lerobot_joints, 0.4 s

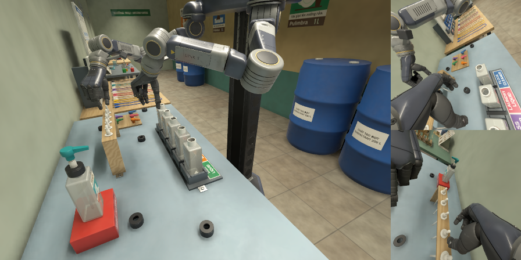R joints 27 67 -62 65 68 -68 -18, 632 -104 997, -1 0 -100, 70 72 0, 19, tips 15 22 124, 15 70 126, 6 43 74, -10 41 66, -21 39 60. L joints 31 66 -73 86 85 -73 -34, 491 28 998, -1 0 -100, -16 99 0, 70, tips 15 -4 125, 24 -89 125, 6 -89 125, -10 -41 64, -22 -40 57. Torso joints 631. Base. Camera 759 663 1222, -53 -71 -46, -79 62 -5
{"right_j1.pos": 26.9, "right_j2.pos": 66.9, "right_j3.pos": -61.7, "right_j4.pos": 65.4, "right_j5.pos": 67.6, "right_j6.pos": -68.2, "right_j7.pos": -17.9, "right_grip.pos": 20, "right_thumb_x.pos": 15.1, "right_thumb_y.pos": 22.4, "right_thumb_z.pos": 124.3, "right_index_x.pos": 15.2, "right_index_y.pos": 70.2, "right_index_z.pos": 125.5, "right_middle_x.pos": 5.7, "right_middle_y.pos": 43.0, "right_middle_z.pos": 73.7, "right_ring_x.pos": -9.6, "right_ring_y.pos": 40.6, "right_ring_z.pos": 65.9, "right_little_x.pos": -21.1, "right_little_y.pos": 38.6, "right_little_z.pos": 59.8, "left_j1.pos": 31.1, "left_j2.pos": 66.4, "left_j3.pos": -72.6, "left_j4.pos": 85.6, "left_j5.pos": 84.5, "left_j6.pos": -73.1, "left_j7.pos": -33.7, "left_grip.pos": 73, "left_thumb_x.pos": 14.8, "left_thumb_y.pos": -4.0, "left_thumb_z.pos": 124.6, "left_index_x.pos": 23.8, "left_index_y.pos": -88.8, "left_index_z.pos": 125.2, "left_middle_x.pos": 6.5, "left_middle_y.pos": -89.3, "left_middle_z.pos": 125.5, "left_ring_x.pos": -9.8, "left_ring_y.pos": -40.7, "left_ring_z.pos": 64.3, "left_little_x.pos": -21.6, "left_little_y.pos": -39.5, "left_little_z.pos": 57.2, "t1.pos": 631.1, "forward.pos": 0.0, "left.pos": 0.0, "turn_left.pos": 0.0}

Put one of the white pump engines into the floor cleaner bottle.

{"right_j1.pos": 26.9, "right_j2.pos": 66.9, "right_j3.pos": -61.7, "right_j4.pos": 65.7, "right_j5.pos": 67.5, "right_j6.pos": -68.2, "right_j7.pos": -17.8, "right_grip.pos": 13, "right_thumb_x.pos": 15.6, "right_thumb_y.pos": 26.7, "right_thumb_z.pos": 123.8, "right_index_x.pos": 15.7, "right_index_y.pos": 66.2, "right_index_z.pos": 124.9, "right_middle_x.pos": 5.6, "right_middle_y.pos": 43.1, "right_middle_z.pos": 73.2, "right_ring_x.pos": -9.7, "right_ring_y.pos": 40.5, "right_ring_z.pos": 65.7, "right_little_x.pos": -21.1, "right_little_y.pos": 39.6, "right_little_z.pos": 59.3, "left_j1.pos": 28.9, "left_j2.pos": 71.9, "left_j3.pos": -70.5, "left_j4.pos": 81.7, "left_j5.pos": 75.0, "left_j6.pos": -69.0, "left_j7.pos": -10.6, "left_grip.pos": 73, "left_thumb_x.pos": 14.6, "left_thumb_y.pos": -4.2, "left_thumb_z.pos": 124.6, "left_index_x.pos": 23.8, "left_index_y.pos": -88.8, "left_index_z.pos": 125.2, "left_middle_x.pos": 6.4, "left_middle_y.pos": -89.5, "left_middle_z.pos": 125.5, "left_ring_x.pos": -9.8, "left_ring_y.pos": -40.6, "left_ring_z.pos": 65.0, "left_little_x.pos": -21.6, "left_little_y.pos": -39.5, "left_little_z.pos": 58.9, "t1.pos": 630.6, "forward.pos": -0.1, "left.pos": 0.2, "turn_left.pos": 0.0}
